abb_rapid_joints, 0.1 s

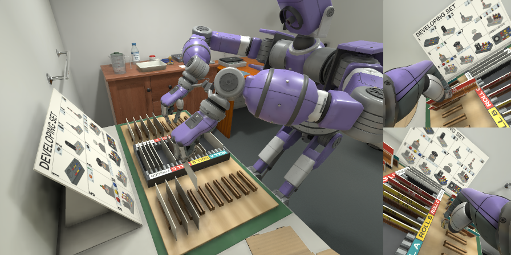R joints 132 40 -109 107 57 -66 80, 585 -119 953, 4 0 -100, 100 -4 4, 2, tips 15 35 124, 16 59 125, 6 44 71, -10 40 65. L joints 117 39 -82 88 59 -72 54, 653 155 995, 3 -2 -100, -100 -3 -2, 0, tips 15 -41 124, 16 -52 126, 7 -44 65, -10 -42 57. Torso joints 396. Base. Camera 824 536 1348, -38 -76 -52, -90 44 0
T_ROB_R: MoveAbsJ [131.7,39.8,-108.9,106.8,56.6,-65.8,80.5], vmax, fine, tool0;
T_ROB_R: g_MoveTo 1.6;
T_ROB_R: Set_thumb [15.1,34.7,124.0];
T_ROB_R: Set_index [15.9,59.0,125.4];
T_ROB_R: Set_middle [6.1,43.6,71.1];
T_ROB_R: Set_ring [-9.8,40.1,65.0];
T_ROB_L: MoveAbsJ [117.3,39.1,-82.2,88.1,58.8,-71.7,54.2], vmax, fine, tool0;
T_ROB_L: g_MoveTo 0.0;
T_ROB_L: Set_thumb [14.6,-40.9,124.1];
T_ROB_L: Set_index [16.5,-52.4,125.6];
T_ROB_L: Set_middle [6.7,-44.1,64.9];
T_ROB_L: Set_ring [-9.9,-42.0,57.2];
Set_torso [396.0];
Set_base [0.0,0.0,0.0];

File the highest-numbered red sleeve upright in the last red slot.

T_ROB_R: MoveAbsJ [131.8,44.5,-110.3,102.6,59.9,-60.0,71.3], vmax, fine, tool0;
T_ROB_R: g_MoveTo 2.0;
T_ROB_R: Set_thumb [15.2,34.6,124.0];
T_ROB_R: Set_index [15.9,58.6,125.3];
T_ROB_R: Set_middle [6.6,43.2,72.5];
T_ROB_R: Set_ring [-9.8,40.3,66.0];
T_ROB_L: MoveAbsJ [116.7,32.0,-82.4,86.4,54.7,-73.7,61.8], vmax, fine, tool0;
T_ROB_L: Set_thumb [15.9,-52.0,119.5];
T_ROB_L: Set_index [18.5,-40.5,120.9];
T_ROB_L: Set_middle [6.7,-44.1,62.9];
T_ROB_L: Set_ring [-9.9,-42.6,56.0];
Set_torso [397.8];
